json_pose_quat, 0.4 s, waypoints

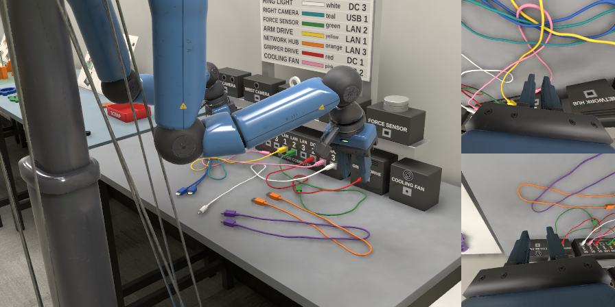R 393 -327 176, 34 7 -94, -22 97 -1, 34. L 525 248 69, 26 -15 -95, 53 85 1, 16. Base. Camera -463 -964 654, 58 72 -38, 76 -64 -5
{"right": {"position": [0.393, -0.327, 0.176], "rotation": [0.175, -0.111, 0.978, 0.017], "gripper": 0.034}, "left": {"position": [0.525, 0.248, 0.069], "rotation": [0.145, 0.273, 0.950, -0.038], "gripper": 0.016}, "base": [0.000, 0.000, 0.000]}

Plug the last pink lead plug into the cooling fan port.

{"right": {"position": [0.392, -0.327, 0.176]}, "left": {"position": [0.574, 0.266, 0.066], "rotation": [0.217, 0.219, 0.950, -0.049]}}
